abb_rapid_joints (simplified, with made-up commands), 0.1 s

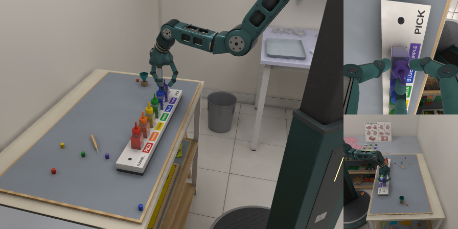R joints -34 24 72 -6 -63 -169, 479 259 115, -11 -4 -99, -91 -40 12, 34, tips 0 -26 153, 22 12 152, -22 13 153. Torso joints 824. Base. Camera -580 732 706, 76 -36 -54, -43 -90 -1
MoveAbsJ [-33.8,23.6,72.3,-5.9,-63.0,-169.0], v10, fine, tool0;
g_MoveTo 34.0;
Set_thumb [0.0,-25.8,152.8];
Set_index [21.6,12.5,151.9];
Set_middle [-21.8,12.6,152.5];
Set_torso [824.4];
Set_base [0.0,0.0,0.0];

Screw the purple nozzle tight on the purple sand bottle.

MoveAbsJ [-33.7,23.6,72.3,-5.8,-63.1,-169.0], v10, fine, tool0;
g_MoveTo 32.4;
Set_thumb [0.0,-22.8,152.8];
Set_index [20.1,11.7,152.4];
Set_middle [-19.9,11.1,152.5];
